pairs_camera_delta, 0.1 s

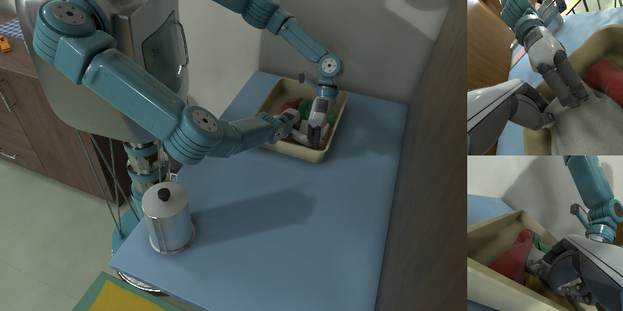R 179 -72 1138, 23 45 86, 55 -79 27, 0, tips 16 43 121, 20 58 124, 5 58 124. L 248 -51 1115, 6 70 71, 31 -69 65, 0, tips 16 -41 123, 21 -56 125, 4 -55 125. Base. Camera 1582, 0 -72 -70

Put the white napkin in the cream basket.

R: position x=+0 y=+0 z=+0 rotation rx=-0.1 ry=+0.1 rz=-0.1 grip=-1 thumb thumb_x=+2 thumb_y=+16 thumb_z=-7 index index_x=+0 index_y=-14 index_z=-6 middle middle_x=+0 middle_y=-6 middle_z=-3 | L: position x=+0 y=+0 z=+0 thumb thumb_x=+0 thumb_y=-8 thumb_z=-3 index index_x=-1 index_y=+7 index_z=-3 middle middle_x=+1 middle_y=+2 middle_z=-1 | base forward=+0 left=+0 turn_left=+0.0
